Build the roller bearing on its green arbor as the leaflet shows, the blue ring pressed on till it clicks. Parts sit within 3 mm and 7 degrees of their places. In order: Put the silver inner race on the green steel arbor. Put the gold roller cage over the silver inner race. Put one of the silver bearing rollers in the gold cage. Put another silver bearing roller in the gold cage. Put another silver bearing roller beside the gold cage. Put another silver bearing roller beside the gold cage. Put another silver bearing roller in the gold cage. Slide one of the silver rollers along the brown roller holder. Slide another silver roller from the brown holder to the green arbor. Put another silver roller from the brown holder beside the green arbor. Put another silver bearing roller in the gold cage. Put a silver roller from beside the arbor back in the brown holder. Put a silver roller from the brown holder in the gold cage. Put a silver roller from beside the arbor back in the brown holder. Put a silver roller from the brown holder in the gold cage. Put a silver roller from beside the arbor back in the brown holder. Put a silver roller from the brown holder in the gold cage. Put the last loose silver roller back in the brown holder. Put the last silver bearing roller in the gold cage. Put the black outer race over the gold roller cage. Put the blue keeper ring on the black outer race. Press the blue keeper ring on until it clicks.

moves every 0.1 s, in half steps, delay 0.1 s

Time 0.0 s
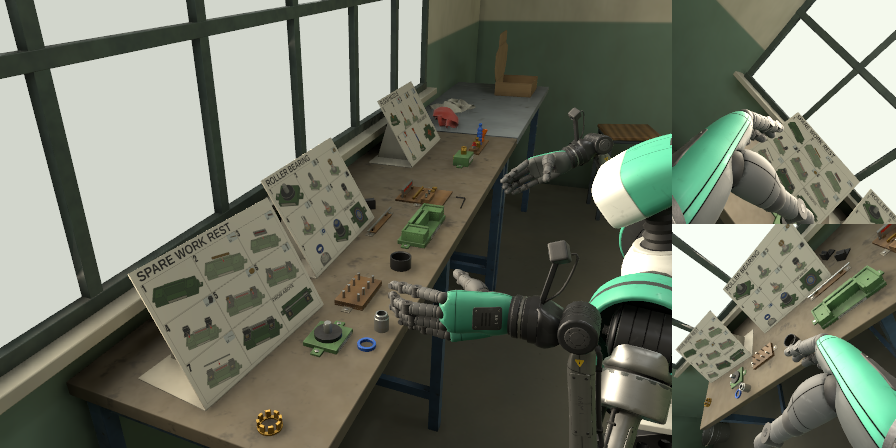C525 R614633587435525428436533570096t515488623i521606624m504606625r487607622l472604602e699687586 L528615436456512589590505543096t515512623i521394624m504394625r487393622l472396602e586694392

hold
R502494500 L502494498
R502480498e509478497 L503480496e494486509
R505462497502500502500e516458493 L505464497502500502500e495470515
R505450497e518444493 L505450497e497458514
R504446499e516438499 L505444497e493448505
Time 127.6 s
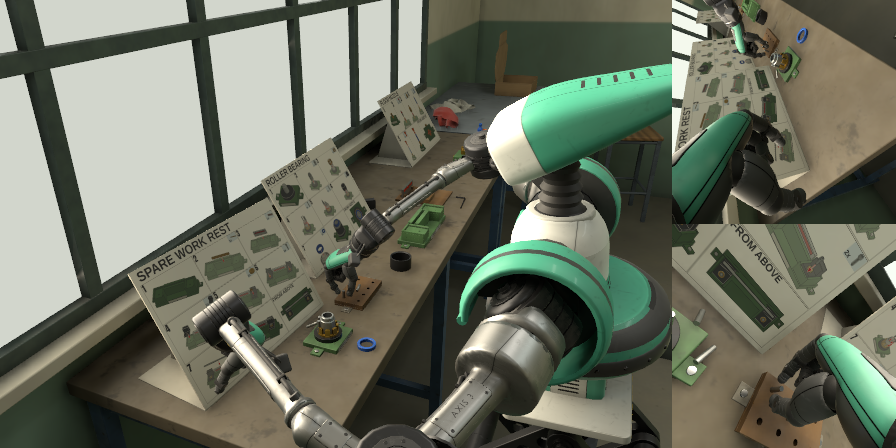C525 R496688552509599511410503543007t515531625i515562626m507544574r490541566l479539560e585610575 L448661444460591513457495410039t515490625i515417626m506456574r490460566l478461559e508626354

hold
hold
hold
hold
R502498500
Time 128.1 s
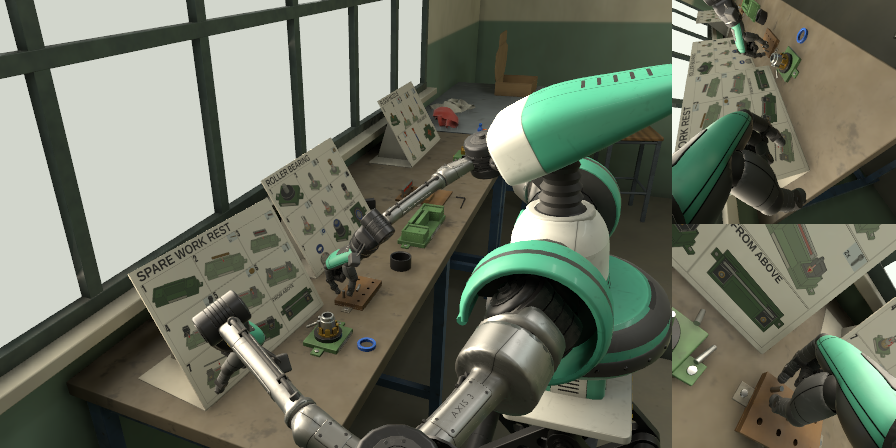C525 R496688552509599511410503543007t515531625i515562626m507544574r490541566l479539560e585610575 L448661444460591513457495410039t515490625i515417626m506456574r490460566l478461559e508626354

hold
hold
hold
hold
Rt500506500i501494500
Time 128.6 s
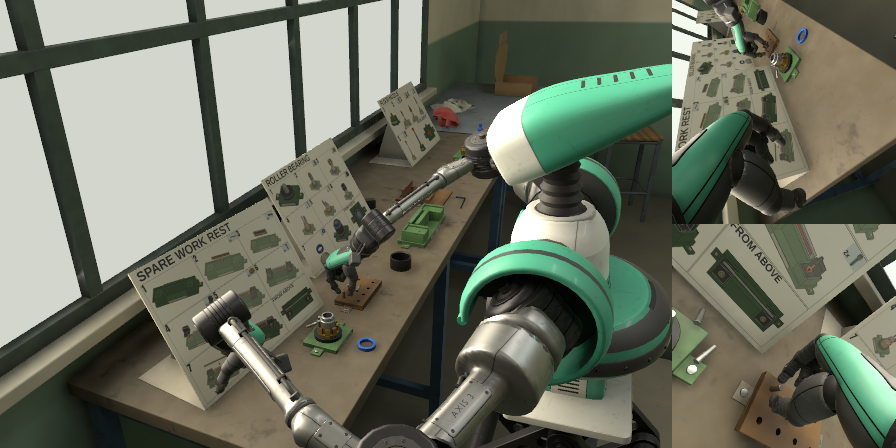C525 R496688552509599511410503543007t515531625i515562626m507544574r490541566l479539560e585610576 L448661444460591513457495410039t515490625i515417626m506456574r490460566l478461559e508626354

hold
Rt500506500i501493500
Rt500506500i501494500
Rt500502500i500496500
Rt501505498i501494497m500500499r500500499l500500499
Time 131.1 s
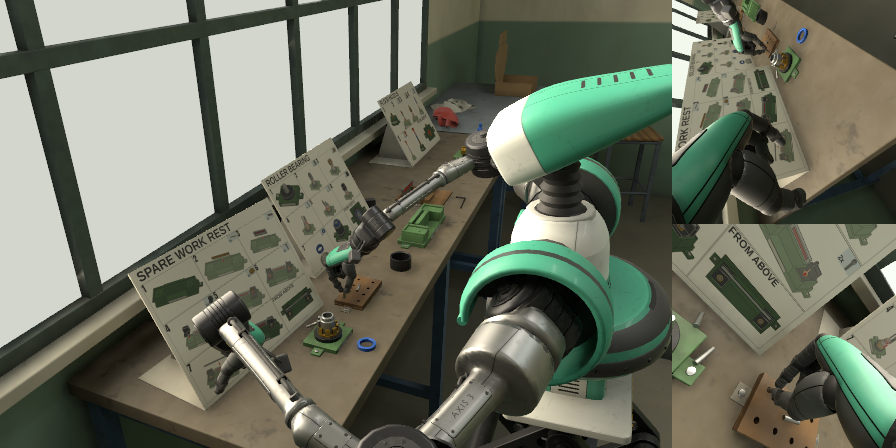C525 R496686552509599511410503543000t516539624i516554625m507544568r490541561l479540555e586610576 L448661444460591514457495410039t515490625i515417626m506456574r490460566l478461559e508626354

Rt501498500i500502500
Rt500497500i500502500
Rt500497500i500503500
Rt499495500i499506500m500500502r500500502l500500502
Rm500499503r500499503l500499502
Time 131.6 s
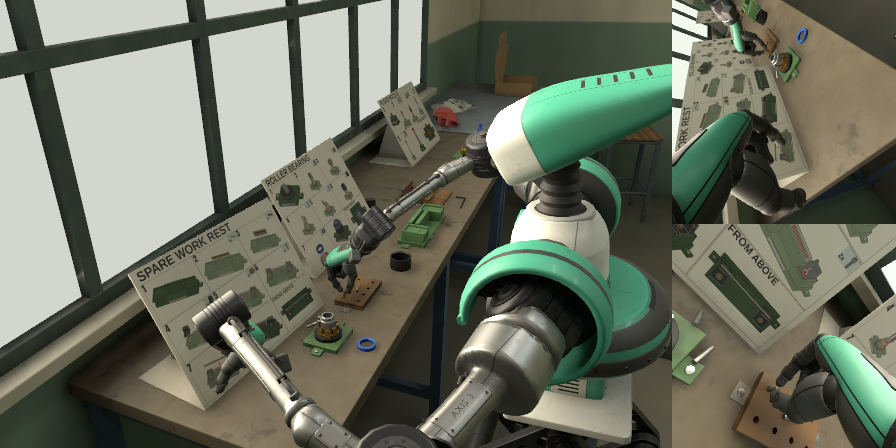C525 R496686553509599511410503543002t516535624i516559625m507544569r490541561l479540555e586610576 L448661444460591513457495410039t515490625i515417626m506456574r490460566l478461559e508626354

Rm500499504r500499503l500499503
hold
Rt499499500m499500502r500500502l500500502
Rm499500502
R500498500l501500501
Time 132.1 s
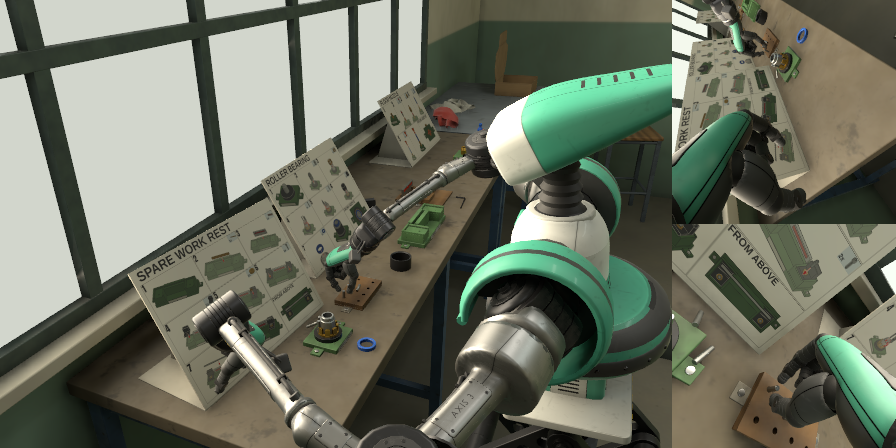C525 R496686553509599511410503543006t515532624i515562625m506543573r490540565l478539559e586610576 L448661444460591513457495410039t515490625i515417626m506456574r490460566l478461559e508626354

hold
hold
hold
R500504500e496494499
R500508500
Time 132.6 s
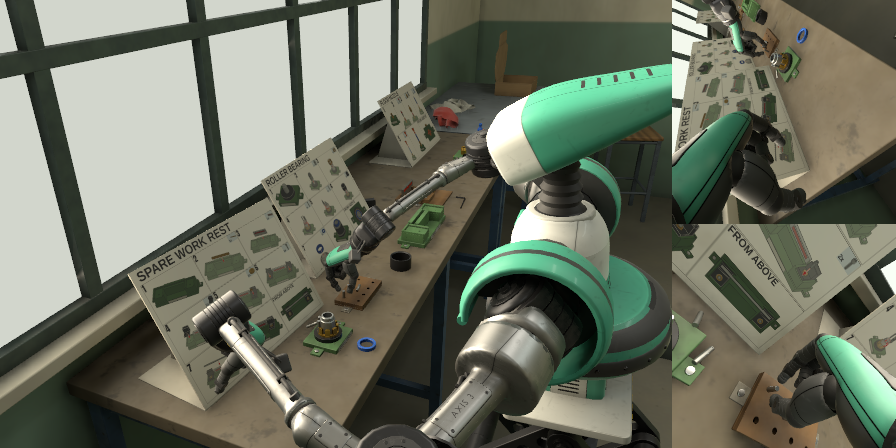C525 R496686553509599511410503543006t515531624i515562625m506543574r490540566l479539559e586609576 L448661444460591513457495410039t515490625i515417626m506456574r490460566l478461559e508626354

R498508500
R500506500
R500504498
hold
R500500500
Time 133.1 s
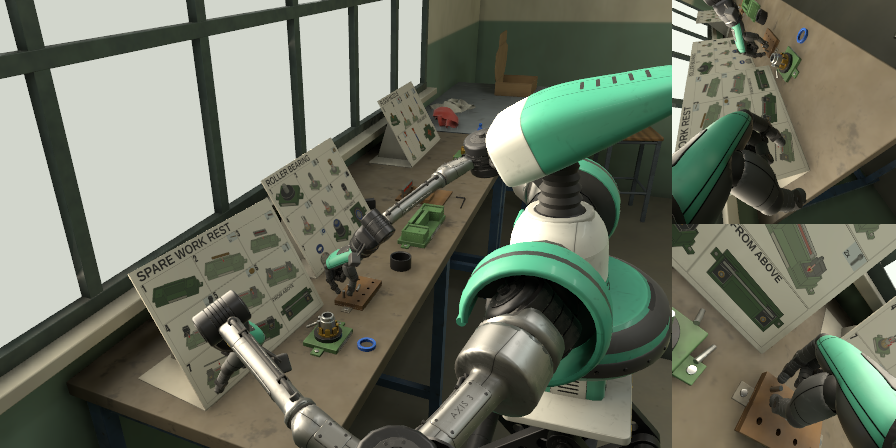C525 R496688552509599511410503543006t515531624i515562625m506543574r490540566l479539559e585610575 L448660444460591513457495410039t515490625i515417626m506456574r490460566l478461559e508626354

hold
hold
Rt500504500i500495500
hold
Ri501494500
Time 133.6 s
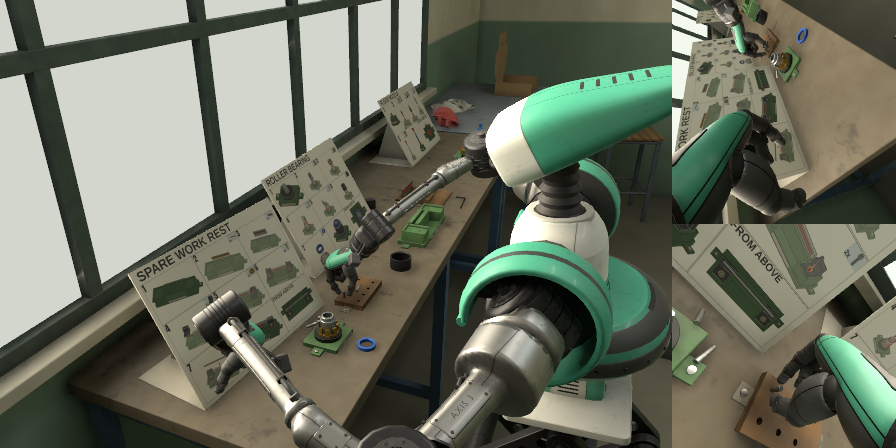C525 R496688553509599511410503543003t515533624i516560626m506543574r490540566l479539559e585610575 L448661444460591513457495410039t515490625i515417626m506456574r490460566l478461559e508626354

Rt500503500i501494500
Rt500503500i501495500
Rt500501501i500497500
Rt500503499i500495498m500500499l500500499
Rm501500497r500500498l500500498
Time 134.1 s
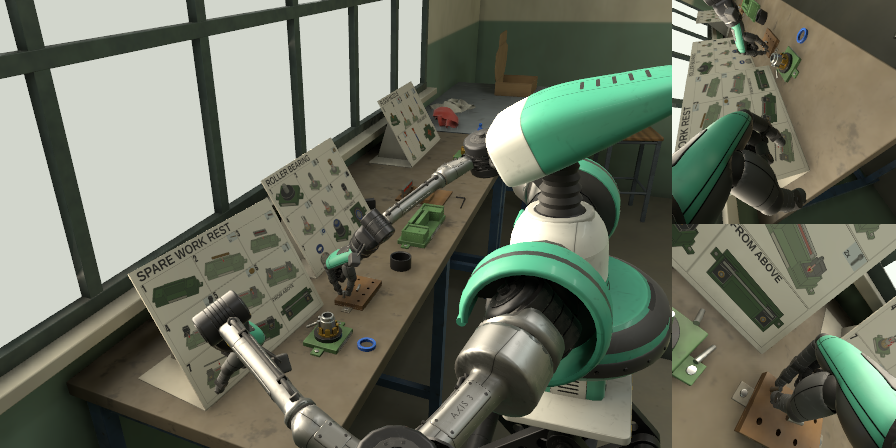C525 R496688553509599511410503543000t515535625i516555626m506543574r490540566l479539559e585610575 L448661444460591513457495410039t515490625i515417626m506456574r490460566l478461559e508626354

Rt500507498i501493498r500500497l500500497
Rm500500497
Rt501506499m500500497r500500497l500501498
Rr499501498
hold
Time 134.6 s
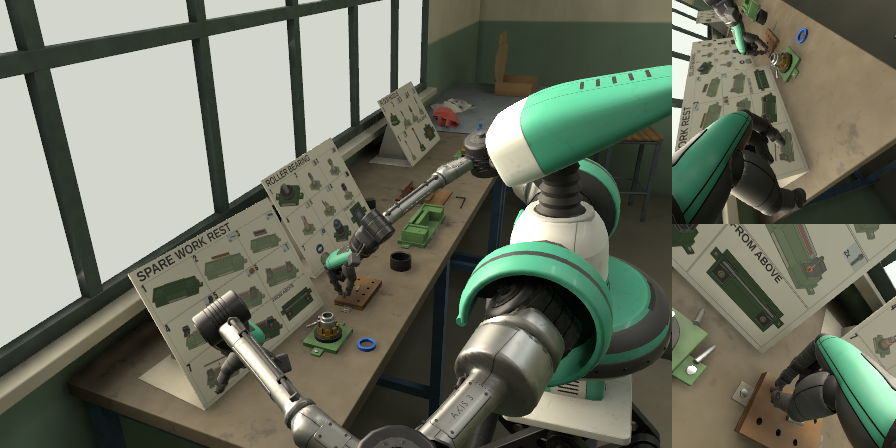C525 R496688553509599511410503543000t515536625i516554626m506543569r490541561l479540556e585610575 L448661444460591513457495410039t515490625i515417626m506456574r490460566l478461559e508626354

hold
hold
R500498500
R500496500
R502494498
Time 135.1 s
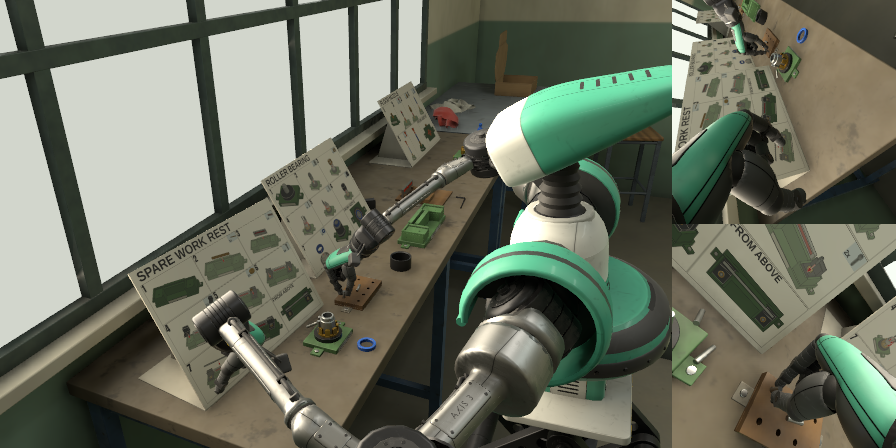C525 R496688553509599511410503543000t515536625i516554626m507543569r490541561l478540555e585610575 L448661444460591513457495410039t515490625i515417626m506456574r490460566l478461559e508626354

R502492498
R500492500
R500494500
R500496500
hold
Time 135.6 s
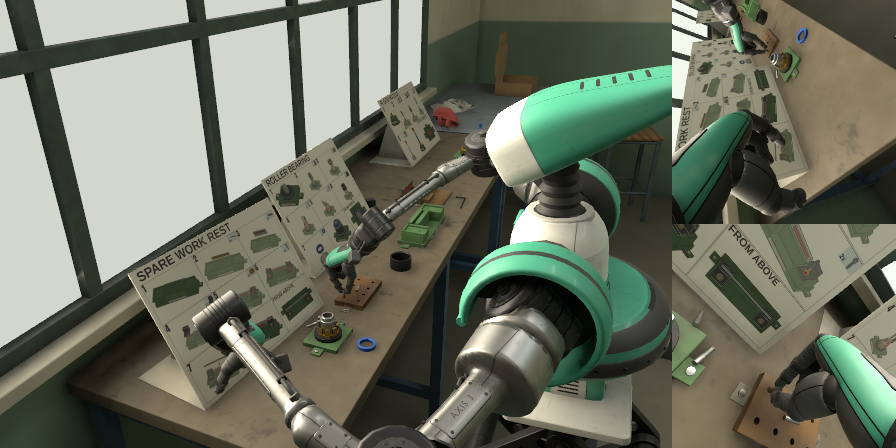C525 R496686552509599511410503543000t515536625i516554626m507543569r490541561l478540555e585609576 L448661444460591513457495410039t515490625i515417626m506456574r490460566l478461559e508626354

hold
hold
R500492500
R502480500
R500460498
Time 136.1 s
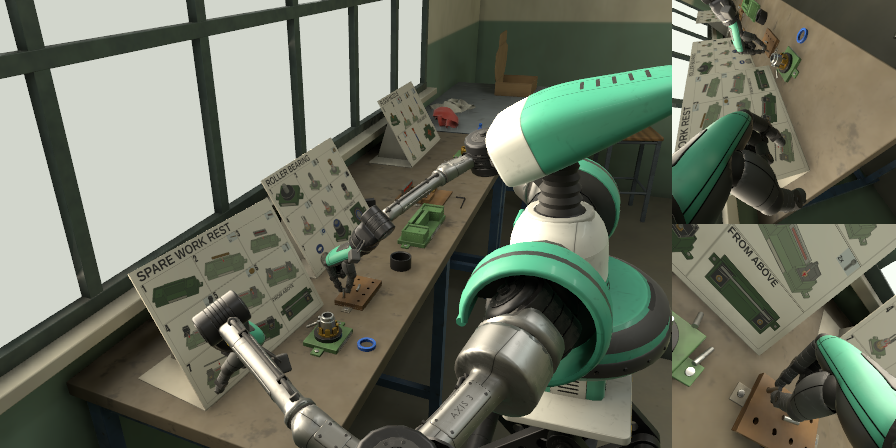C525 R496685553509599511410503543000t515538624i517551625m507543569r490541561l478540555e586609576 L448661444460591513457495410039t515490625i515417626m506456574r490460566l478461559e508626354

R500444490i501496499m500501499
R496450457502500502500t500503499e485476493
R493468440i501496499
R493486458t500504499i500495499
hold
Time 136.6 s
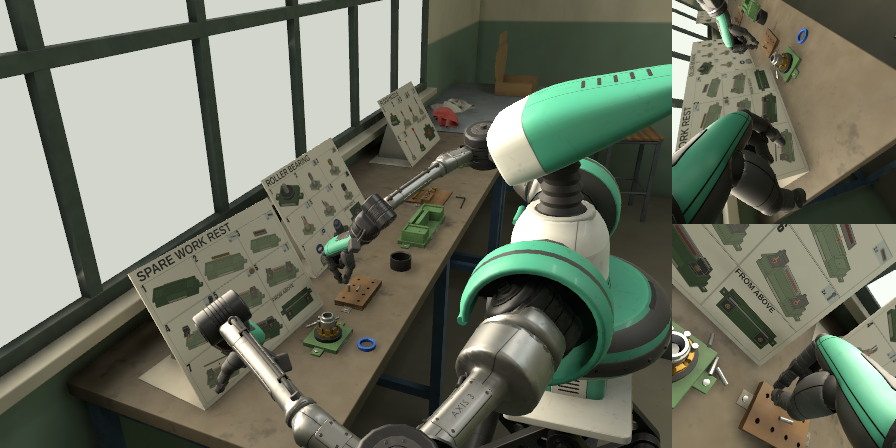C525 R494675543508599512410502543000t515538624i517550625m507544568r490541561l478540555e583604574 L448661443460591514457495410039t515490625i515417626m506456574r490460566l478461559e508626354

hold
hold
hold
R500498498
Rt500502499i500500501
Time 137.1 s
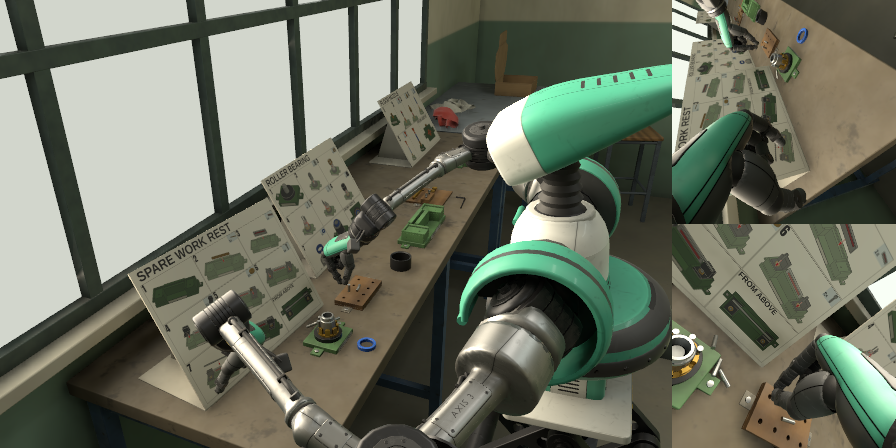C525 R494675544508599512410502543000t515539624i517550625m507544568r490541561l478540555e582604574 L448661444460591513457495410039t515490625i515417626m506456574r490460566l478461559e508626354

Rt499490502i498516503m500500501 L500500500
Rt500472503i498532503m500499503r500500501
Rt501461501i499544500m500500505r500499503l500500502
Rt501461497i500541496m500500505r500499505l501499503
R500500500t500475496m500500502r500499503
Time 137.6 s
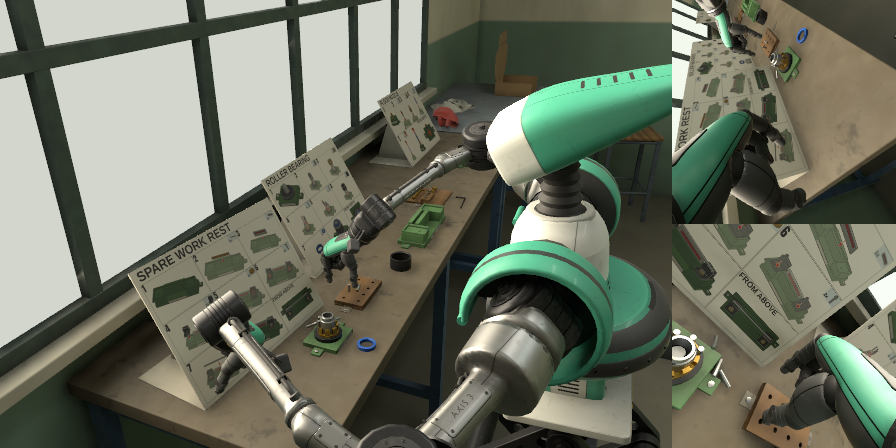C525 R494675543508599512410502543054t516501626i515594627m507544573r490540564l478540557e582604574 L448661444460591513457495410039t515490625i515417626m506456574r490460566l478461559e508626354

Rt499487497i500511497m500500502r500500502l500499502
hold
Rl500500501
Ri500499500
R505500507500498502500t500505501i500494501
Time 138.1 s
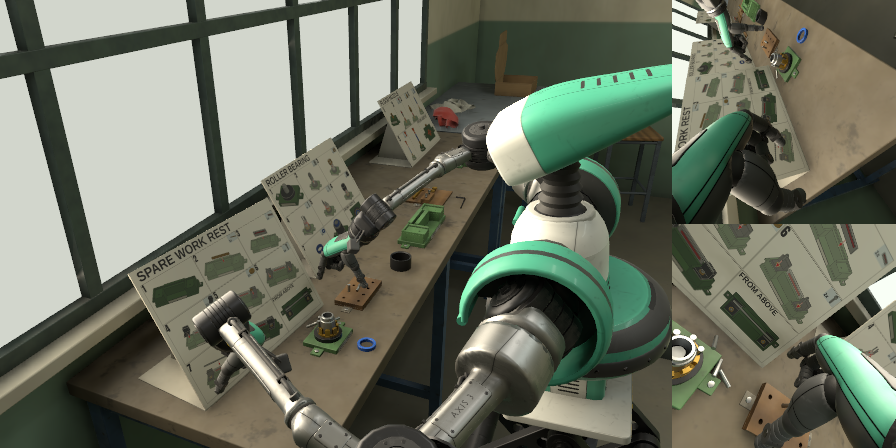C525 R494675543508599512410502543071t515488623i515605624m507544575r490540566l478539559e582604574 L448661444460591513457495410039t515490625i515417626m506456574r490460566l478461559e508626354

R513502519497496504500t501511501i500489501
R528506538495492505500t501512501i500486497
R540510558490486508500t500511499i500487492
R550512574488482510500t500510493i501487484
R555514579488482512500t500512485i501489486
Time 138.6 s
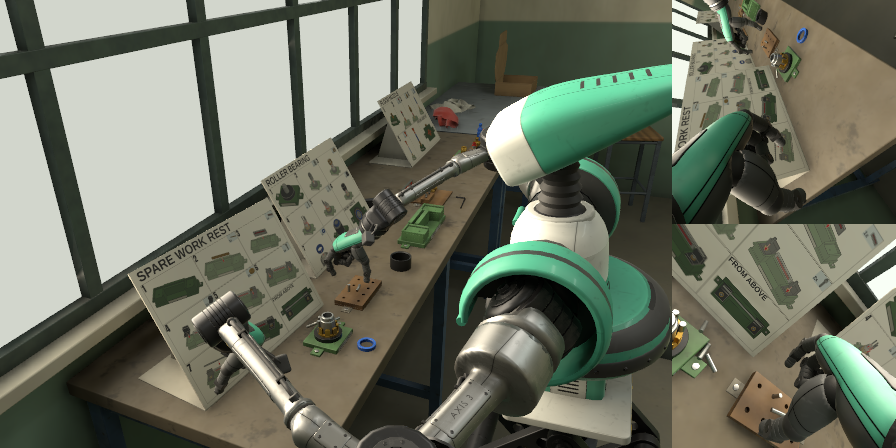C525 R500676553502600508407499536046t515503624i515585619m507544575r490540566l478539559e594607577 L448661444460591514457495410039t515490625i515417626m506456574r490460566l478461559e508626354

R545522565490486510500t501510485i501490492
R531532542493490507500t501509489i501490498
R514536523497494504500t501511495i501489500
R504536509t501510498i501495500
R500524502t501510500i501495500
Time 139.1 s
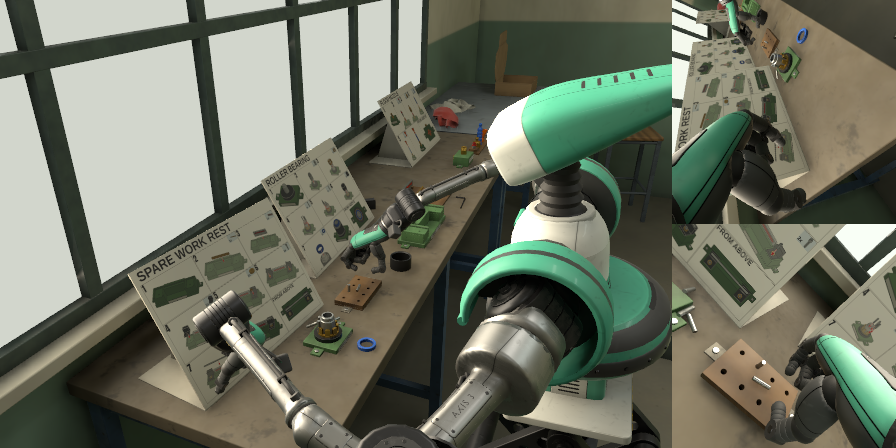C525 R509684566495600502404495526019t517521607i517567608m507544575r490540566l478539559e615612578 L448661444460591513457495410039t515490625i515417626m506456574r490460566l478461559e508626354

R500510500t500507500
Rt500504500i500497500
Rt500497499i500497499m500500499r500500499l501500499
Rt500498500i500499500r501500500l501500500
Rr501500500
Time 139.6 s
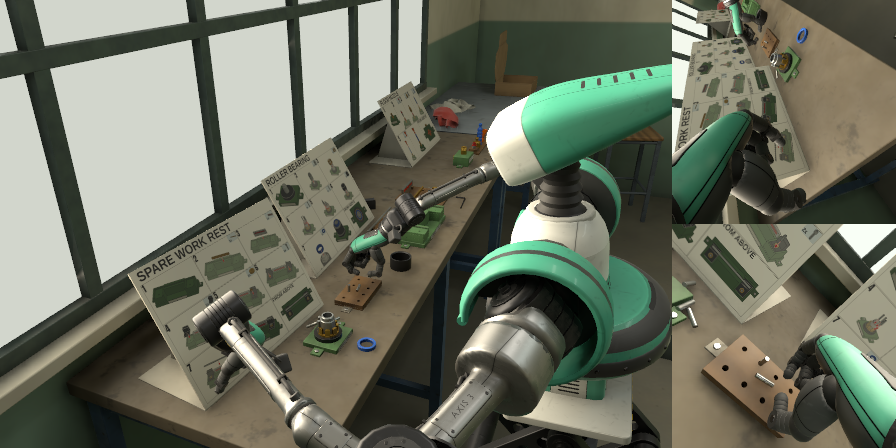C525 R509686566495600502404495526011t517527606i518562608m507544574r490540566l479539559e614613578 L448661444460591513457495410039t515490625i515417626m506456574r490460566l478461559e508626354

Rt500502499i500498499m500500499r500500499l500500499
R494506497t500502500i500501500m500500501r499500500l500500501e489492502
R487516492t500502499i500499499m500500499r499500499l500500499
R483524491t500502501i500501501m500500501r500500501l500500501
R483526491
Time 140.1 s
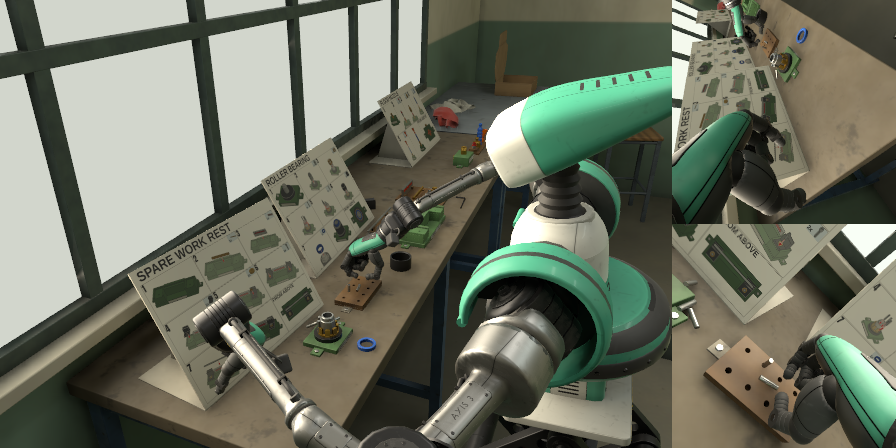C525 R507689564495600502404495526008t517530606i518562607m507544573r490540565l479539559e610612579 L448661444460591513457495410039t515490625i515417626m506456574r490460566l478461559e508626354

R491526492
R496520497
R500514500
hold
hold
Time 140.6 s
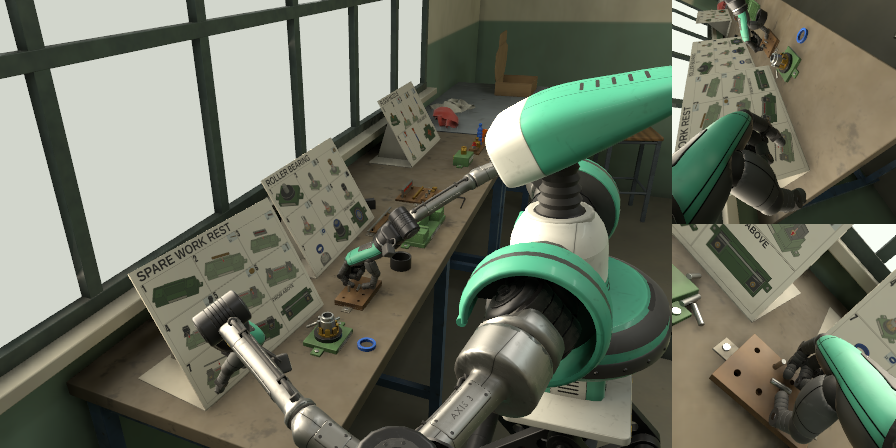C525 R505694564495600502404495526007t517531607i518563608m507543574r490540566l479539560e607614579 L448661444460591513457494410039t515490625i515417626m506456574r490460566l478461559e508626354

hold
hold
R500500500
R500502500
R500504500
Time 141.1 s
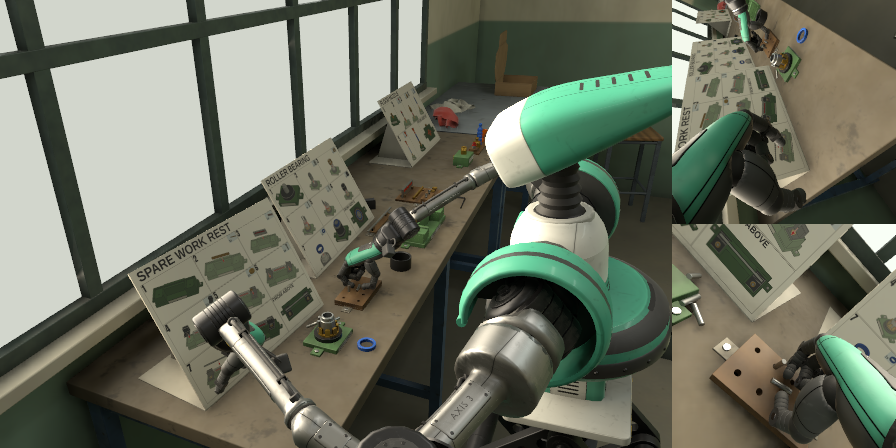C525 R505694564495600502404495526007t517531607i518563608m507543574r490540566l479539560e607614579 L448661444460591513457495410039t515490625i515417626m506456574r490460566l478461559e508626354

hold
hold
Rt500503500i500496500
Rt500504500i500495500
Rt500504500i500494500
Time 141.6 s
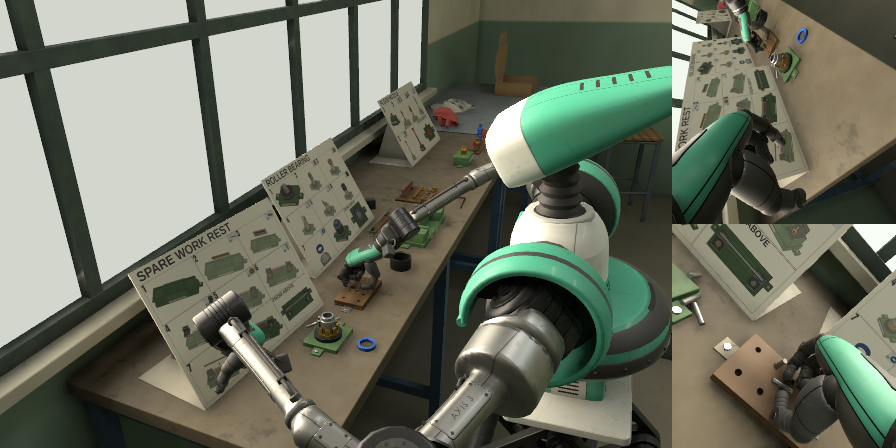C525 R505694563495600502404495526004t517533607i518560608m507543574r490540566l479539560e607614579 L448661444460591513457495410039t515490625i515417626m506456574r490460566l478461559e508626354

Ri501494500
Ri501495500
Rt501502500i501495500
Rt500501500i500499500
R500502500t500500499i500498499m500500499r500500499l500500499
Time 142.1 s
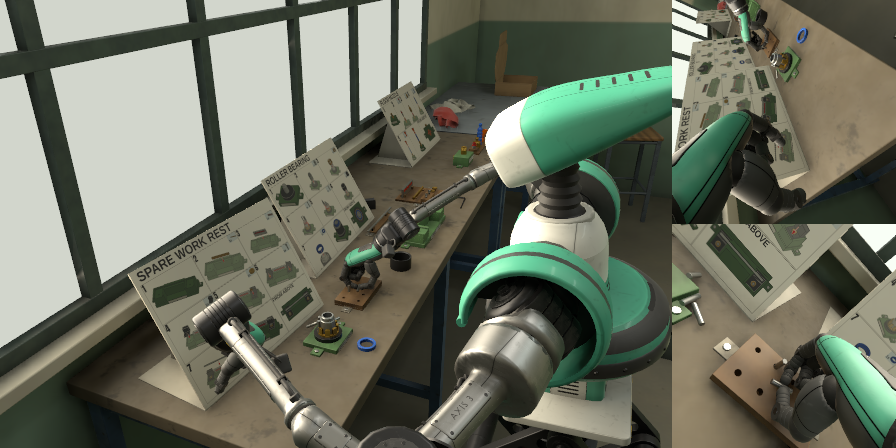C525 R505694564495600502404495526000t517536607i519553608m507543574r490540566l479539560e607614579 L448661444460591513457495410039t515490625i515417626m506456574r490460566l478461559e508626354

Rt500502498i500497498m500500497r500500497l501500497
hold
Rt501504498i501496498m500500497r500500497l501500497
Rt501503499m500500497r500500497
R502502500m500500497r500500497l500500498
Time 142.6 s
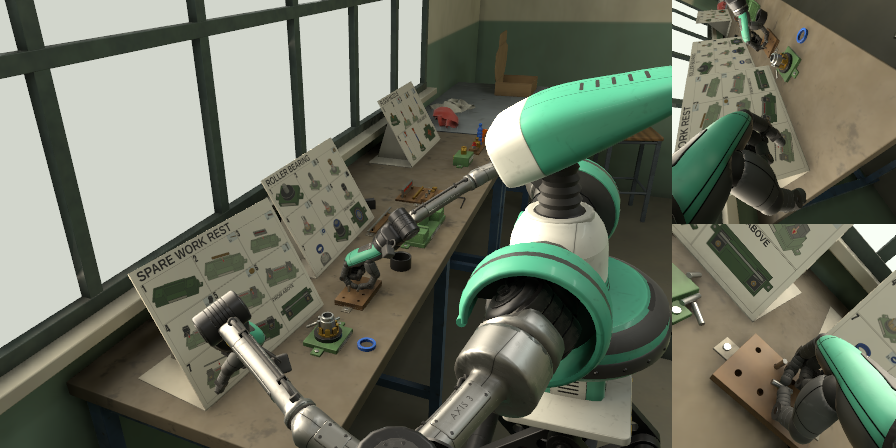C525 R505694564495600502404495526000t517536605i519553608m507544571r490540563l479539556e607614579 L448661444460591513457495410039t515490625i515417626m506456574r490460566l478461559e508626354

Rm500500497r500500497l500500498
Rm500500497l500501498
hold
Rm500501498r500501499l500501499
hold
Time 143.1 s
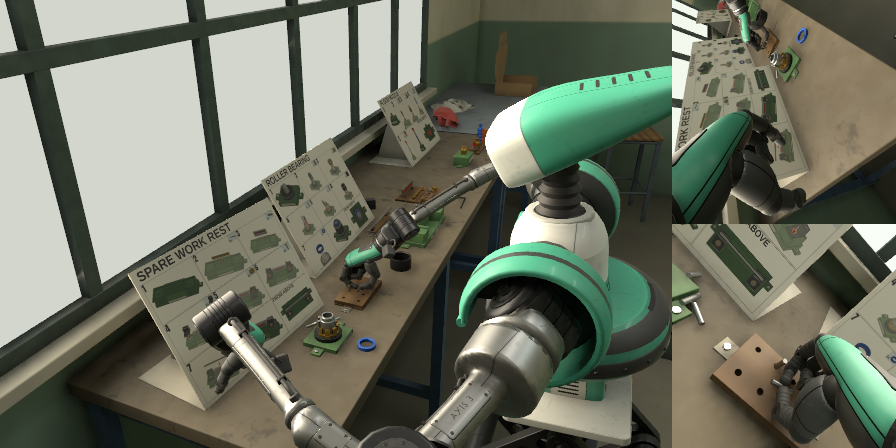C525 R505694564495600502404495526000t518536606i519553608m507544566r490540559l479540553e607614579 L448661444460591513457495410039t515490625i515417626m506456574r490460566l478461559e508626354

hold
R500496500m500500499r499501499l500501499
R500494498
R500486500
R500482500
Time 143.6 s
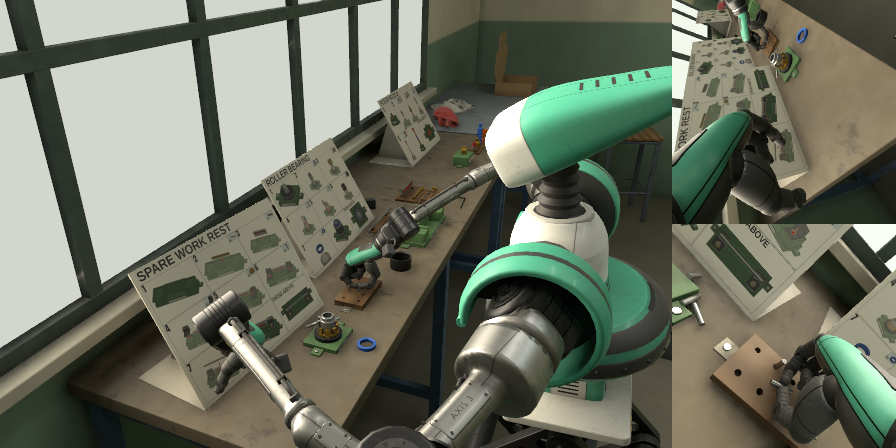C525 R505693564495600502404495526000t518536606i519553608m507545564r490541558l478541552e607614579 L448661444460591513457495410039t515490625i515417626m506456574r490460566l478461559e508626354

R500480498
R500482498
R500488500r500501499
hold
hold
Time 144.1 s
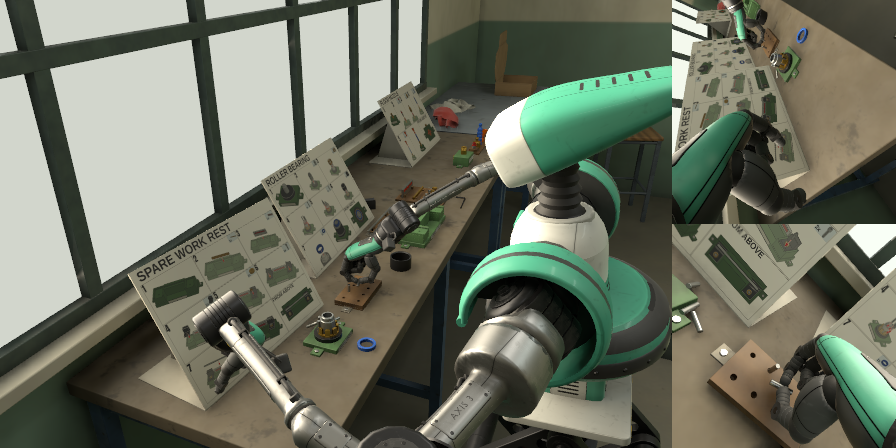C525 R505690563495600502404495526000t518536606i519553608m507545564r490542557l478541552e609613579 L448661444460591513457495410039t515490625i515417626m506456574r490460566l478461559e508626354

R500484500
R502470500500494500500
R508468501500476500500
R512478502498458500500
R514490503498450500500
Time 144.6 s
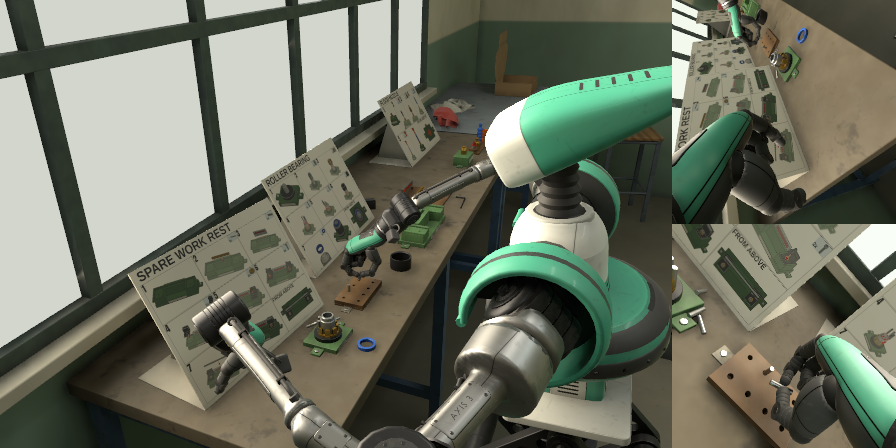C525 R506685563495600501401495515000t518536606i519552608m507545564r490542557l478541552e611612579 L448661444460591514457495410039t515490625i515417626m506456574r490460566l478461559e508626354

R514498503498446500500
R514504503500444500500
R514502503500444500500
R516502503498444500500
R514502503498444500500
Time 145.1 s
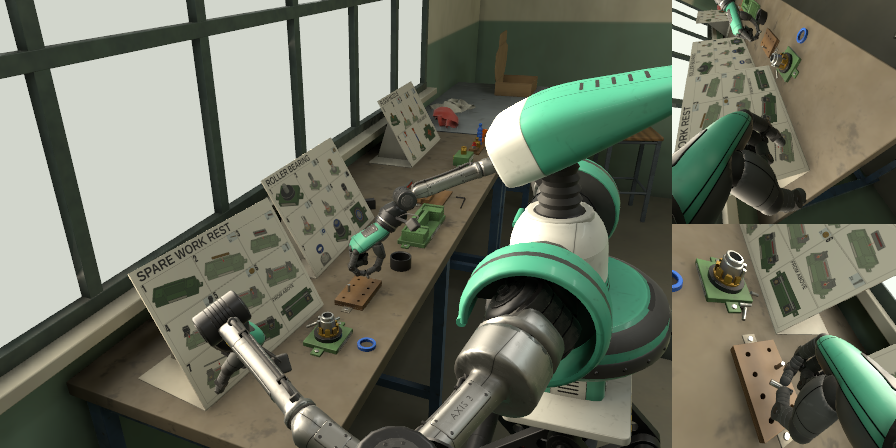C525 R510684565496600499407495463000t518536606i519552608m507545564r490542557l478541552e614612578 L448661444460591513457495410039t515490625i515417626m506456574r490460566l478461559e508626354

R514502503498444502500e479500502
R514502503498444502500
R514500503498444502500
R514502501500444500500
R514510503500448500500
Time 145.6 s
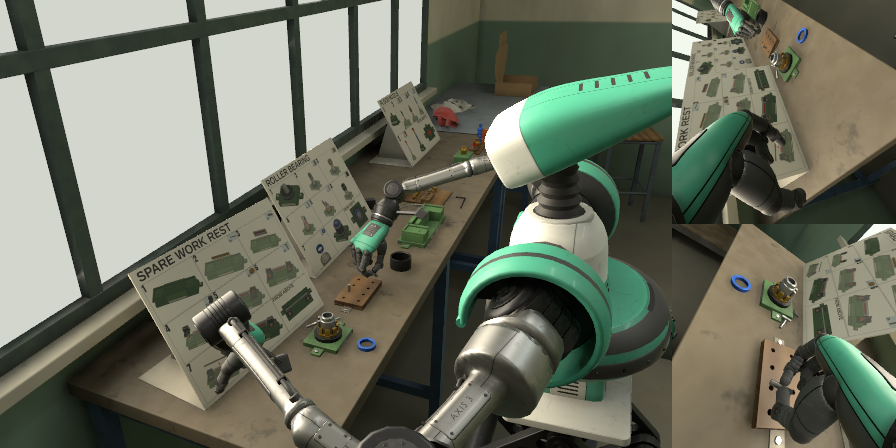C525 R514685565496600496433494426000t518536606i519552608m507545564r490542557l478541552e609613579 L448661444460591513457495410039t515490625i515417626m506456574r490460566l478461559e508626354

R512520502500454500500
R508528501500470500500
R504530501500486500500
R502520500
hold
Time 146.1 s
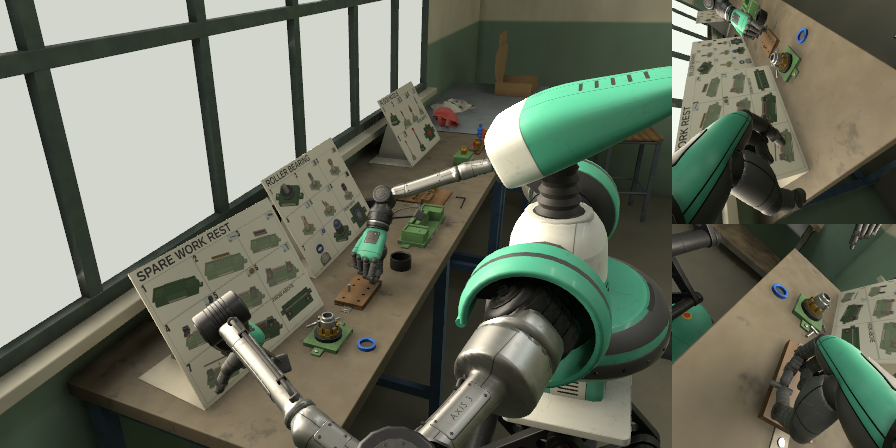C525 R516692565497600495457494410000t518536606i519552608m507545564r490542557l478541552e601616579 L448661444460591513457495410039t515490625i515417626m506456574r490460566l478461559e508626354

hold
hold
R500502500
R500506502
R500510502
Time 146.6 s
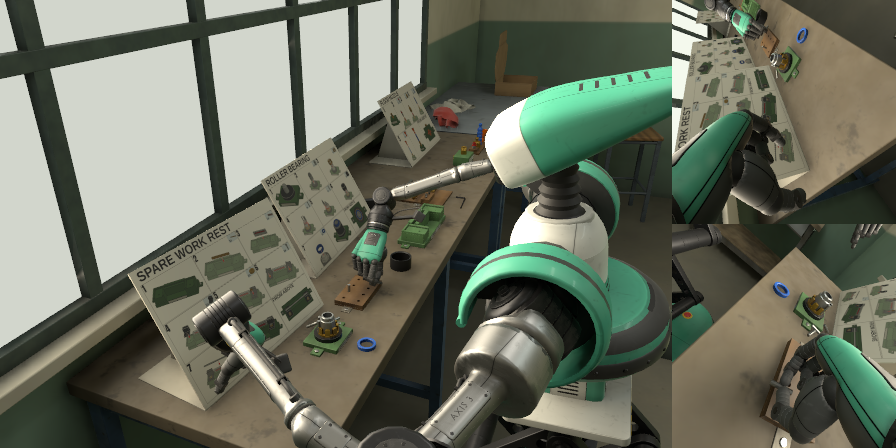C525 R516692565497600495457494410000t518536606i519552608m507545564r490542557l478541552e601616579 L448661444460591513457495410039t515490625i515417626m506456574r490460566l478461559e508626354

R500510500
R500510498
R498508498
hold
R500500500
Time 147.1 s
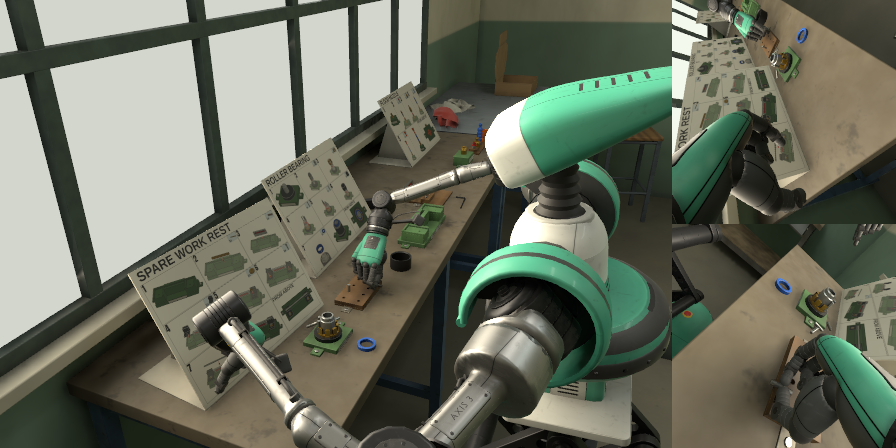C525 R516694565497600495457494410000t518536606i519552608m507545564r490542557l478541552e601617578 L448661444460591513457495410039t515490625i515417626m506456574r490460566l478461559e508626354

hold
hold
Rt500502499i500497499
Rt500501500i500499500
Rt500499500i500501500
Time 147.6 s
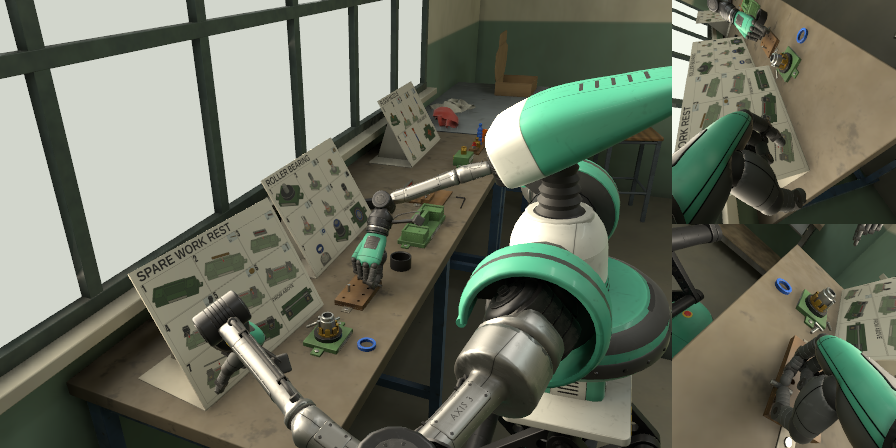C525 R516694565497600495457495410000t518536606i519552608m507545564r490542557l478541552e601617578 L448661444460591513457495410039t515490625i515417626m506456574r490460566l478461559e508626354

Rt500499500i500502500
Rt500498500i500502500
Rt500497501i500503500
R500500500t500494501i499507500m500500502r500500501l500499501
Rt500496500i499508500m500499505r500500502l500499504
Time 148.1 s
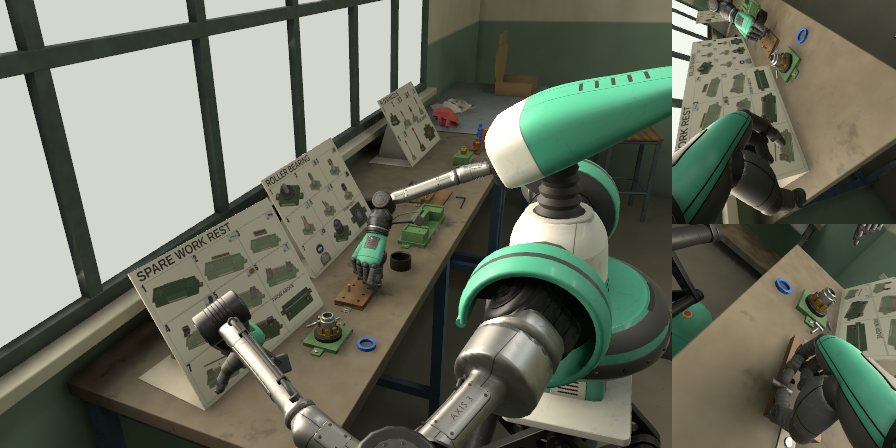C525 R516694565497600495457495410004t518532606i519557608m507545565r490542557l478541552e601617578 L448661444460591513457495410039t515490625i515417626m506456574r490460566l478461559e508626354

Rt500496500m500499507r500498506
Rm499500506l500500503
R500498500m499500504r500500503
R500492500r500500502l500500502
R500482500t500500501m500500502r500500502e502488500
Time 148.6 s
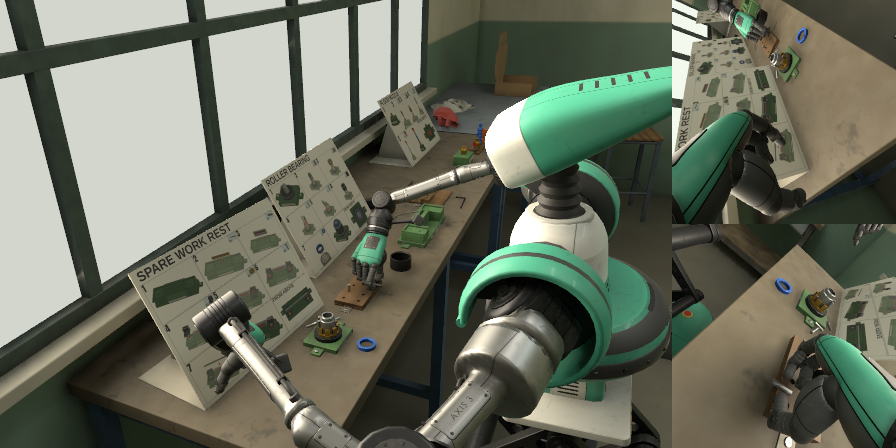C525 R516694565497600495457495410010t518528606i518563608m506543573r490541563l478540557e601617578 L448661444460591513457495410039t515490625i515417626m506456574r490460566l478461559e508626354

R500474500t500502500r500500502
R502472500r500500502
R502476500t500502500l501499501
R500478500t500501500
R500486500
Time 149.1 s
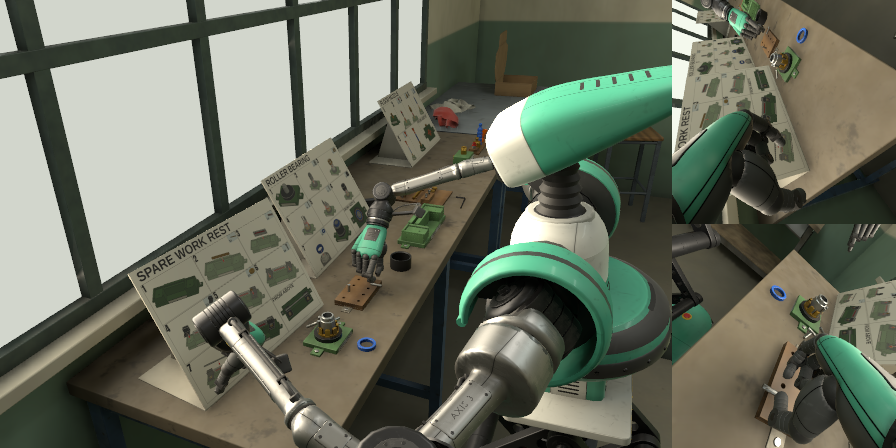C525 R516687565497600495457494410008t518530607i518563608m506544574r490540566l478540559e602615579 L448661444460591513457495410039t515490625i515417626m506456574r490460566l478461559e508626354

Rl501499501
hold
hold
R498510502
R497520504
